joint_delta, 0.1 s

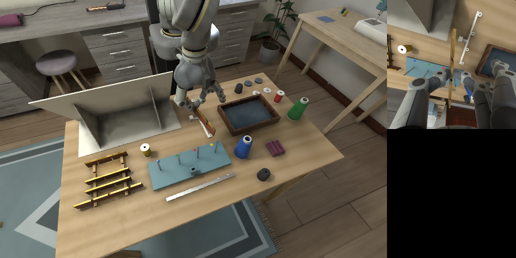R joints 29 12 23 123 -21 55 -121, 472 -56 995, -2 0 -100, -25 97 1, 0, tips 0 -12 175, 30 98 176, 0 10 177, -30 98 176. Torso joints 755. Camera 855 -185 1418, -55 18 -81, 32 95 0

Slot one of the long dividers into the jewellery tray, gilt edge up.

R477497537509497508428500t500517492i500500500m500474485r500500500
